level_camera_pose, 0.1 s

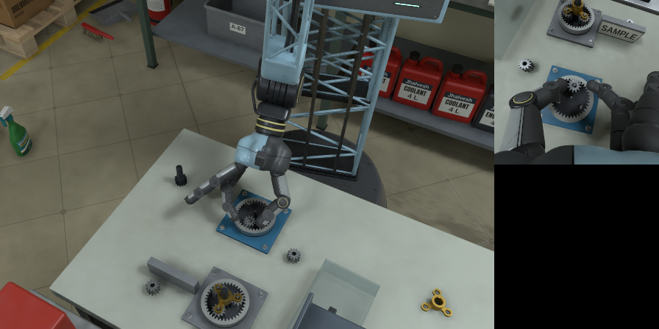R 7 858 575, -22 75 -62, -96 -7 27, 35, tips 0 -29 174, 30 122 159, 0 29 178, -30 122 159. Camera 903, 0 77 64, 100 0 0
R502714394478575438404493527035t500500500i500500500m500500500r500500500

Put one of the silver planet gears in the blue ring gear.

R502715393478575438404494526046t500488503i500502498m500499500r500502498
